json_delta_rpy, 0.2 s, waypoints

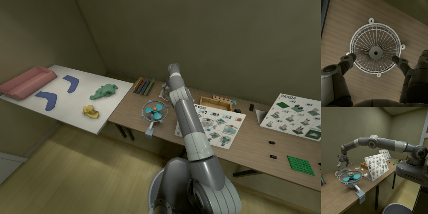R 813 345 93, 22 9 -97, 38 -93 0, 102, tips 0 -64 176, 30 124 157, 0 61 178, -30 125 156. Base. Camera 11 181 851, 58 20 -79, 32 -95 0

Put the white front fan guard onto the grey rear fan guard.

{"arm": {"position": {"x": 12.6, "y": -0.3, "z": -5.0}, "rotation": {"roll": 0.1, "pitch": -1.2, "yaw": 1.7}, "thumb": {"thumb_x": 0.0, "thumb_y": 0.4, "thumb_z": 0.0}, "index": {"index_x": 0.0, "index_y": 0.0, "index_z": 0.4}, "middle": {"middle_x": 0.0, "middle_y": 0.4, "middle_z": 0.0}, "ring": {"ring_x": 0.0, "ring_y": -0.3, "ring_z": 0.4}}}
